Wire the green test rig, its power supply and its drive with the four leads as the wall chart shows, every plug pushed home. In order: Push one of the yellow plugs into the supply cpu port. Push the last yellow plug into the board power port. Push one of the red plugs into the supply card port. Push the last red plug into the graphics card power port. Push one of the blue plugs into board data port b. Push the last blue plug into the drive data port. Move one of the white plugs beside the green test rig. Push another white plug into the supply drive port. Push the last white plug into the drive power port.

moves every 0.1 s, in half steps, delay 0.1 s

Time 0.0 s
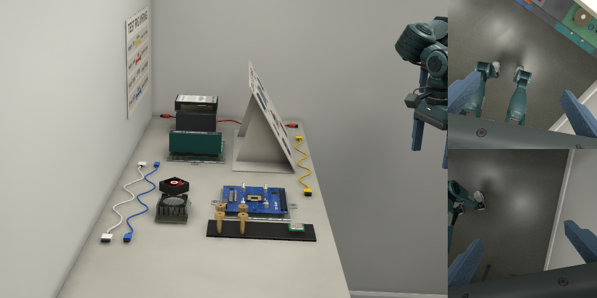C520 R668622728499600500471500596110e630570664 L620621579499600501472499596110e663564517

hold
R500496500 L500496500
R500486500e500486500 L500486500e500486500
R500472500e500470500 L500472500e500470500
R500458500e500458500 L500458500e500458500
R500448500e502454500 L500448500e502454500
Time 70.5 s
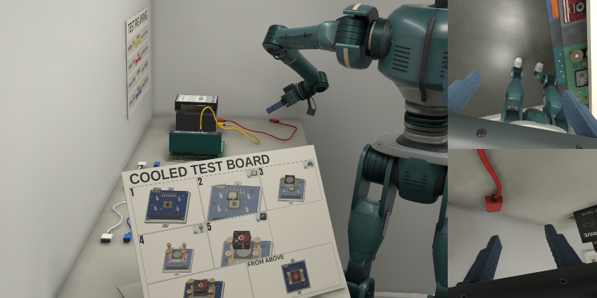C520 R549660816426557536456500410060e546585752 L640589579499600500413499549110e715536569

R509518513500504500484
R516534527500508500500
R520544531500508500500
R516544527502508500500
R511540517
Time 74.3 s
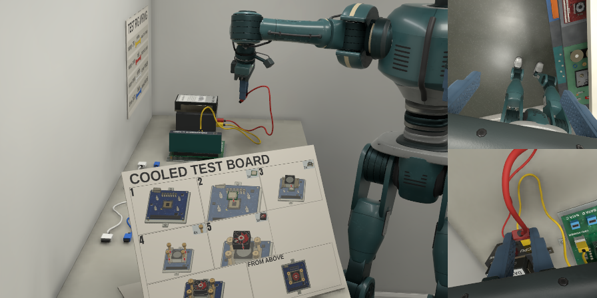C520 R517635753508598518481519404021e519566667 L640589579499600499413499549110e715535569

R445498390483492455500
R443492388481492457500
R443492390479492457500
R447494394479492459500
R457514415482494467500
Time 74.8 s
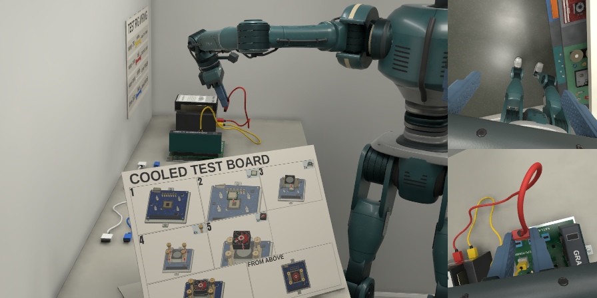C520 R502634723546589506495509401021e521569661 L640589579499600500413499549110e715536569

R468534438487498477500
R482544467493500488500
R493540488496500496500
R498524498
hold
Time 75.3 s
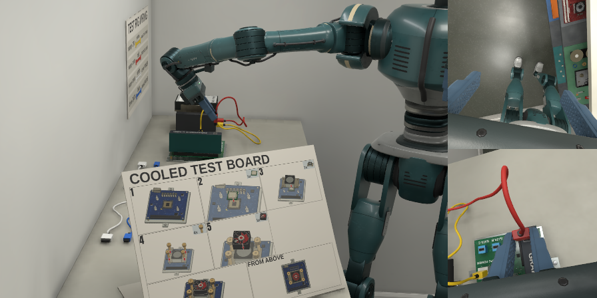C520 R497641711560580500498502400021e520575665 L640589579499600500413499549110e715536569

R500502500
hold
hold
R500504500498500500500
R500508498
R500512498
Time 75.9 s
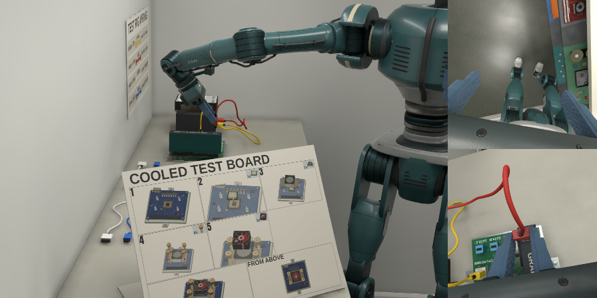C520 R497643711559581500498501400021e520575665 L640589579499600500413499549110e715536569

R500512498
R500510498498500500500
R502510498
R502512498
R500512498
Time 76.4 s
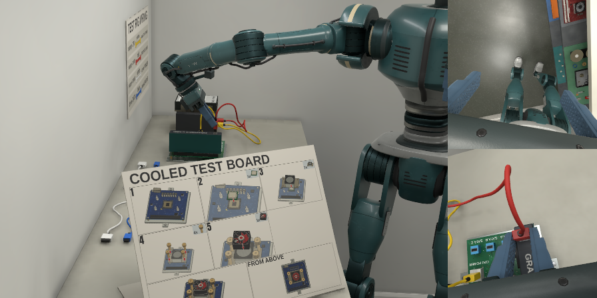C520 R497646711559581499498500400021e520577666 L640589579499600500413499549110e715536569

R498512500
R500512500
R500512500
R500516500
R500518500
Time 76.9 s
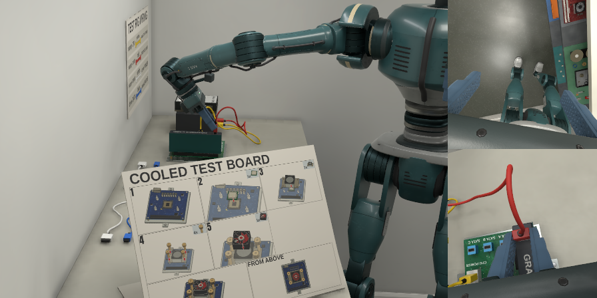C520 R497648710559580499498500400021e519578667 L640589579499600500413499549110e715536569

R500522500
R502526500
R502526500
R502526500
R500532500
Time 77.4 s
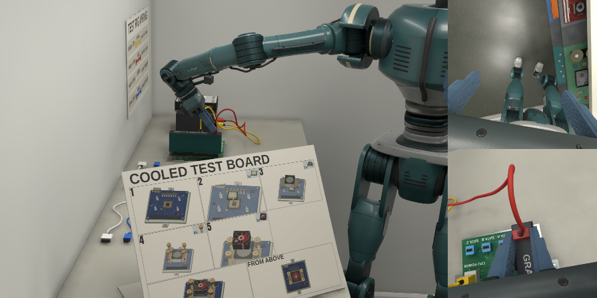C520 R497649711560580499498500400021e519579668 L640589578499600500413499549110e715536569

R498502500500500500500
R500502500500500502500
hold
hold
hold
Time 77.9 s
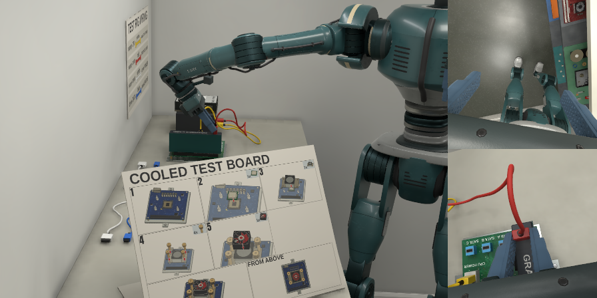C520 R497649711560580499498500400021e519579667 L640589579499600500413499549110e715536569

hold
R500500500
R500498500
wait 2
R500498500500500502515
hold
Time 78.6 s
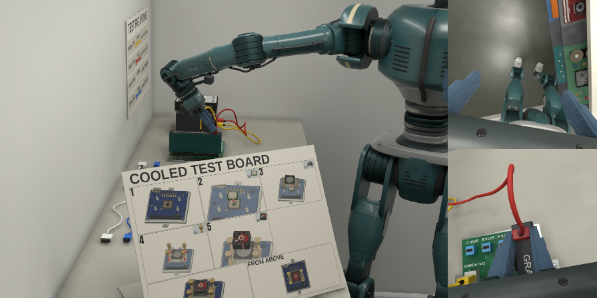C520 R497649711559580499498500400022e520579667 L640589579499600500413499549110e715536569

hold
hold
R494490500
R484474501
R472456502
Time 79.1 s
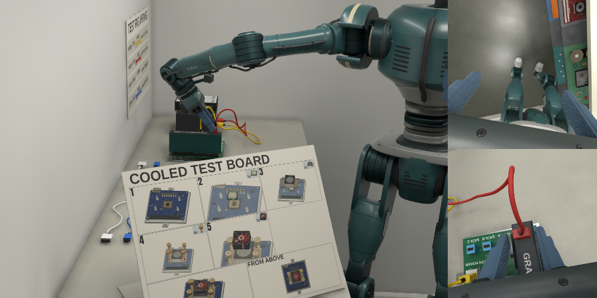C520 R496647711559581499498500400036e519577668 L640589579499600500413499549110e715536569

R460440501
R452430499506504502500
R450426495515508509500
R457430489525512516524
R463440484535518522500
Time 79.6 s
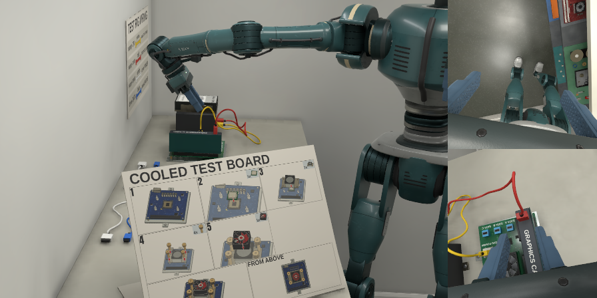C520 R484629710554584504493510401038e518569670 L640589579499600500413499549110e715536569

R469454480540522527500
R471464480542522531500
R469476482540522533500
R469486482538522533500
R469494482536522532500
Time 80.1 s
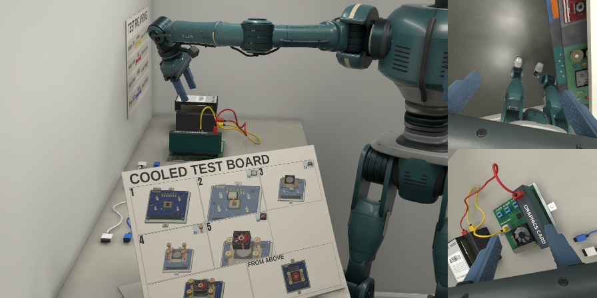C520 R476620704532591527466538414060e525568654 L640589579499600500413499549110e715536569

R469498480536524536500
R469500482534524538500
R469498480532522538500
R471498480531522540500
R471500480529522542500
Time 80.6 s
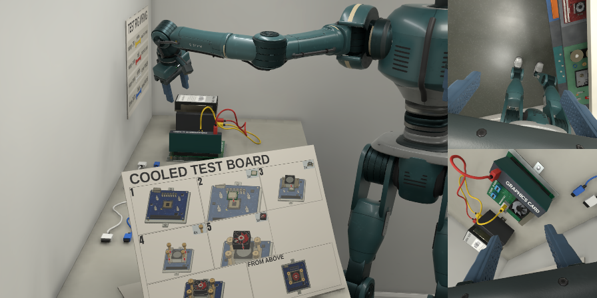C520 R468620699509586550435543438060e532576643 L640589579499600499413499549110e715536569

R469510480527520544500
R469526480527518544500
R469550480525518546500
R469576480523518546500
R471596480519516543500
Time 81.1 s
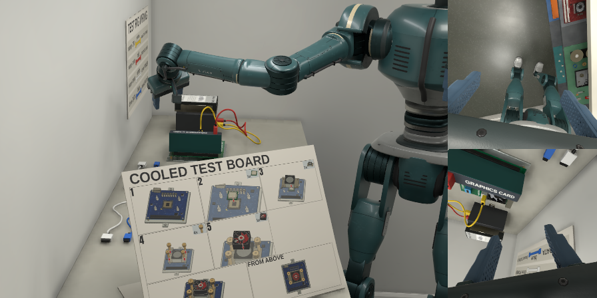C520 R460630694487571569411523460060e540594639 L640589579499600500413499549110e715536569

R473610482517512541500
R479606485514510535500
R485594487510506527500
R488574493505504518500
R494554498501502510500
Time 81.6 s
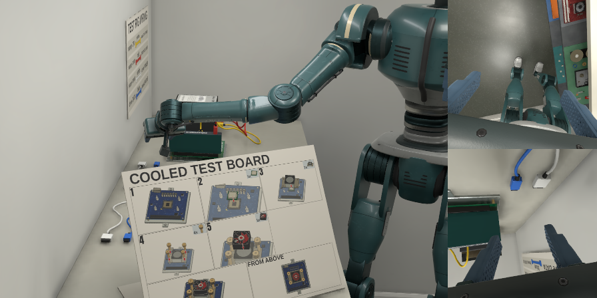C520 R455656690475557578405501469060e543611648 L640589579499600500413499549110e715536569

R498532498
R500514498
hold
hold
R499520512500500500478
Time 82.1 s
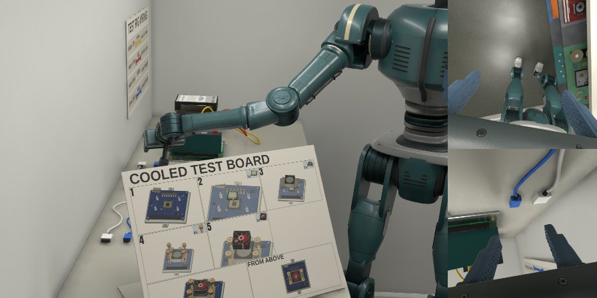C520 R455660690475557578405499469060e543612649 L640589579499600500413499549110e715536569

R497540522
R496550526500500498500
R497548520498502498500
R499542512
R500532506
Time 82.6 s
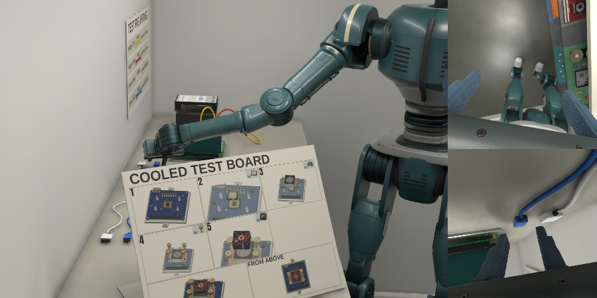C520 R454671695476557578404500471038e539615658 L640589579499600500413499549110e715536569

R500518502
R500506500
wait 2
R500500500500498500462
hold
R500500500500500500500
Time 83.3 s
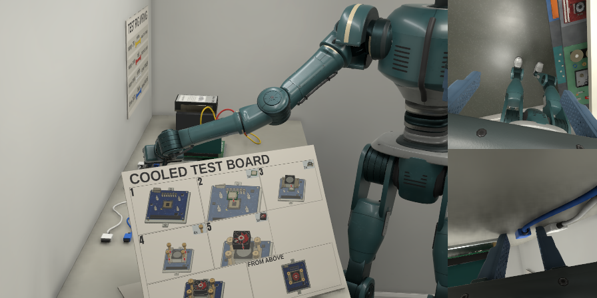C520 R455673695475557578405500470028e538615659 L640589579499600500413499549110e715536569

hold
hold
hold
hold
hold
R500484500
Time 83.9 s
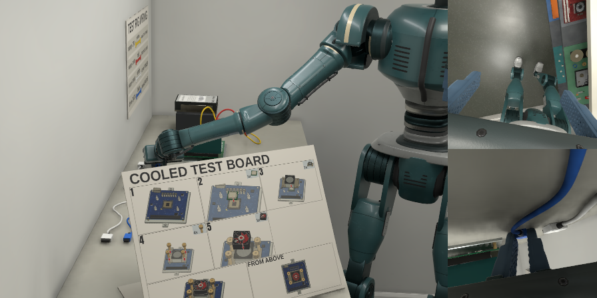C520 R454673695476558578405500470015e538615659 L640589579499600500413499549110e715536569

R500466500
R500442504496502506500
R499426512491506513500
R502418526480514523500
R503422540474520532500
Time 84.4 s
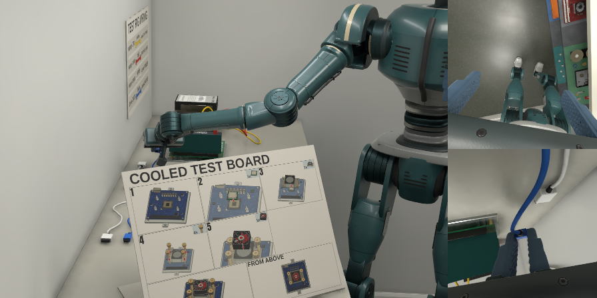C520 R454658698474561574404489475015e543612649 L640589579499600500413499549110e715536569

R507428549469522538500
R509434553467524538500
R509436553466526536500
R509436553466526536500
R509436553466526534500
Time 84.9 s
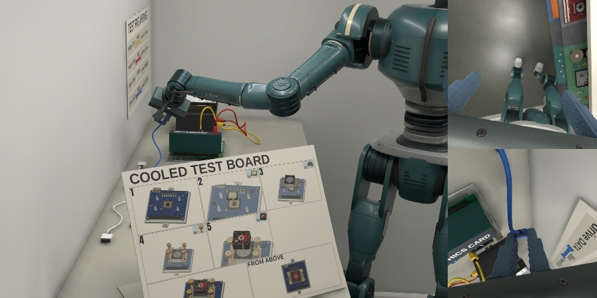C520 R455640711466572560411454505015e541601643 L640589579499600500413499549110e715536569

R509436553464528532500
R509436551464528532500
R511440547462528530500
R523450540462530528500
R538464533460530527500
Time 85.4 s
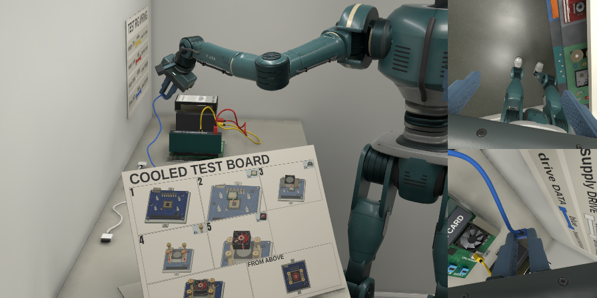C520 R458624724458580543433441545015e532584645 L640589579499600500413499549110e715536569

R553480521460530525500
R563492514460530523500
R569500511459530521500
R571506511459532519500
R572520509457532517500
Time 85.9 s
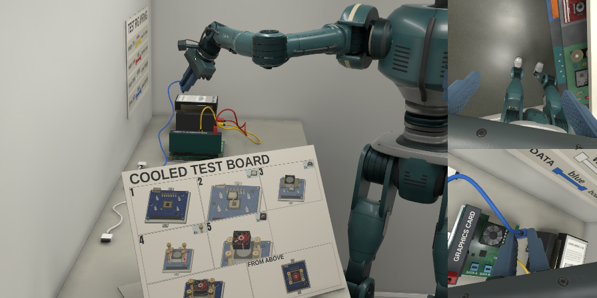C520 R475622728450583525463454581015e531571645 L640589579499600500413499549110e715536569

R572538509457530515500
R571562511457530515500
R569582511457530513500
R564592508459528509500
R558596508463524508500
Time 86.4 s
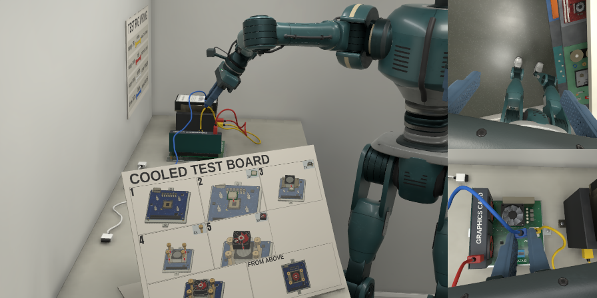C520 R493638731444583506493488599015e523566657 L640589579499600500413499549110e715536569

R542590505474516504500e472528564
R524578504486510503500
R512562501494504500500
R506544500498502500500
R502524500
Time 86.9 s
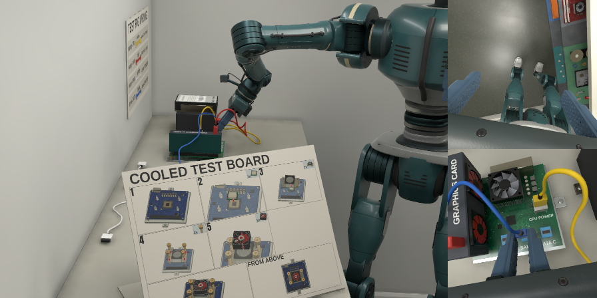C520 R499657732442581500502501600015e518572670 L640589579499600500413499549110e715536569

hold
hold
hold
R498502500
R498506500
R498510500498502500500
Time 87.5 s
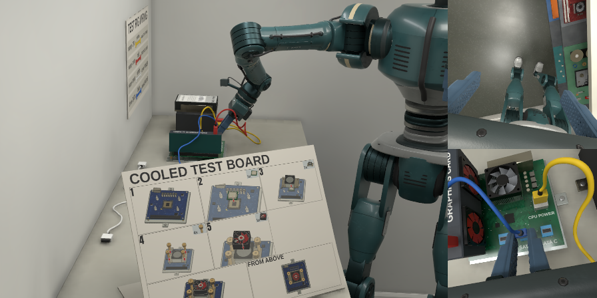C520 R499659732442581500502501600015e518573670 L640589579499600500413499549110e715536569

R496510500
R496510502
R498512502
R500512500
R500512500
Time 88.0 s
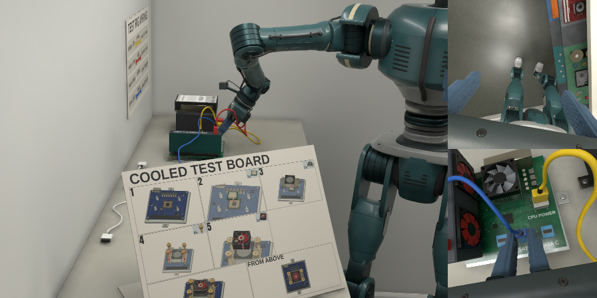C520 R498662732442581500503502600015e518574672 L640589579499600500413499549110e715536569

R500510500
R500512500
R500516500
R498520498
R498522498
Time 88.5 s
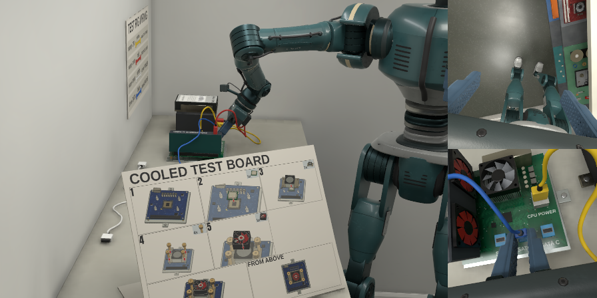C520 R499663732441580500503502600015e518575673 L640589578499600500413499549110e715536569

R498526500
R498530500
R498526498
R498504500500500496500
hold
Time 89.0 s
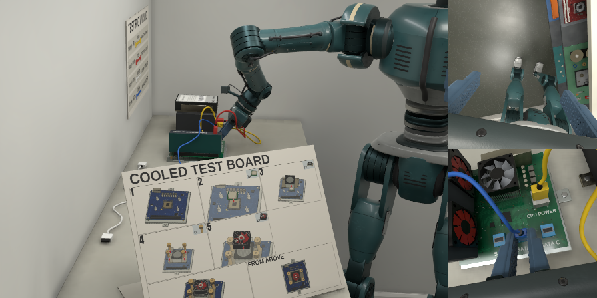C520 R498664732440580501503501600015e518575673 L640589578499600500413499549110e715536569

hold
hold
hold
hold
R500500498498502498500
R500496498
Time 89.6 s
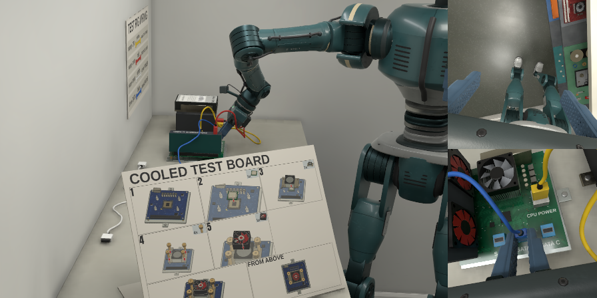C520 R498664732441581500503501600015e518575673 L640589579499600500413499549110e715536569

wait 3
R500498500500500500500
hold
hold
L500502500
R500500500
hold
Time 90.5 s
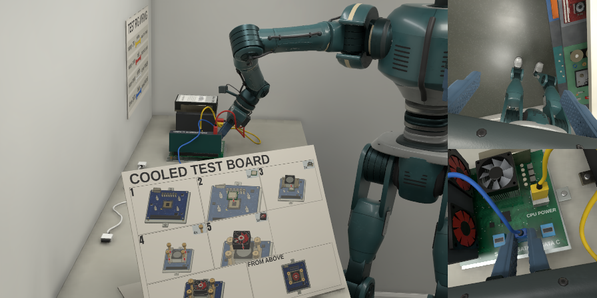C520 R498664732443582501504502600015e518575672 L640589579499600500413499549110e715536569

hold
hold
R500500500500500500515
hold
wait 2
R502496500
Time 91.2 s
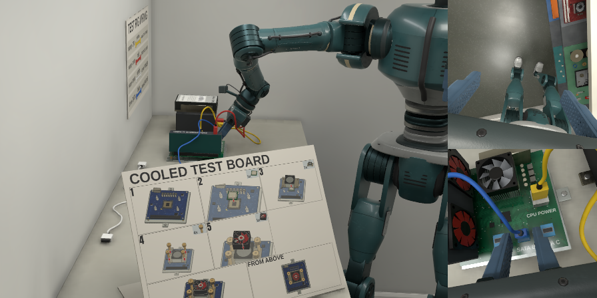C520 R498664732442582501504502600030e518575672 L640589579499600500413499549110e715536569

R512478499
R524458496
R536442494
R541432493500498500500
R531422484500494500500
